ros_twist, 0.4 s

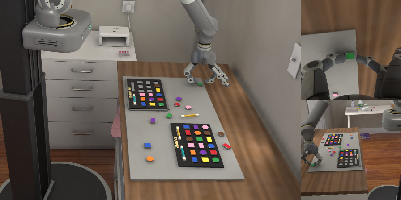R 663 264 23, 6 0 -100, 100 4 6, 28, tips 0 -27 158, 30 125 157, 0 25 160, -30 123 159. Base. Camera 517 -1406 899, -4 86 -52, 99 10 8

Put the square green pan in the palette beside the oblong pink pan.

twist: {linear: {x: -0.001, y: 0.000, z: -0.012}, angular: {x: 0.00, y: 0.00, z: 0.00}}
gripper: {position: 0.015}
thumb: {thumb_x: 0.000, thumb_y: 0.016, thumb_z: 0.000}
index: {index_x: 0.000, index_y: 0.000, index_z: 0.000}
middle: {middle_x: 0.000, middle_y: -0.021, middle_z: 0.000}
ring: {ring_x: 0.000, ring_y: 0.000, ring_z: 0.000}
cmd_vel: {linear: {x: 0.000, y: 0.000}, angular: {z: 0.000}}
